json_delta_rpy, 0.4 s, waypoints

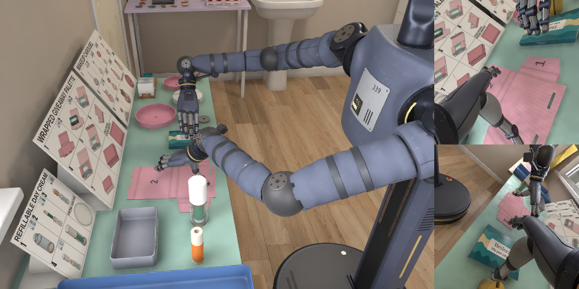R 528 -393 62, 0 3 -100, 1 100 3, 96, tips 15 -18 120, 21 112 121, 4 112 122, -13 113 118, -28 109 99. L 569 -163 18, 0 0 -100, -79 62 0, 96, tips 15 37 106, 21 -130 107, 4 -130 108, -13 -131 105, -31 -125 84. Base. Camera 560 717 778, -9 -81 -58, -99 11 0

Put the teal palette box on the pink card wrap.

{"right": {"position": {"x": -9.5, "y": 0.5, "z": -47.4}, "rotation": {"roll": 0.1, "pitch": 0.0, "yaw": 0.0}, "thumb": {"thumb_x": 0.0, "thumb_y": -0.6, "thumb_z": 0.6}, "index": {"index_x": 0.0, "index_y": 0.1, "index_z": 0.0}, "middle": {"middle_x": 0.0, "middle_y": 0.0, "middle_z": -0.1}, "ring": {"ring_x": 0.0, "ring_y": -0.2, "ring_z": 0.1}, "little": {"little_x": -0.1, "little_y": 1.0, "little_z": -1.1}}, "left": {"position": {"x": 1.0, "y": 0.0, "z": -29.2}, "rotation": {"roll": 0.0, "pitch": -0.1, "yaw": 0.0}, "thumb": {"thumb_x": -0.1, "thumb_y": -0.6, "thumb_z": -0.2}, "middle": {"middle_x": 0.0, "middle_y": -0.1, "middle_z": -0.1}, "ring": {"ring_x": 0.1, "ring_y": -0.2, "ring_z": -0.7}, "little": {"little_x": -0.1, "little_y": -0.5, "little_z": -0.6}}, "base": {"forward": 0.2, "left": 0.0, "turn_left": 0.0}}
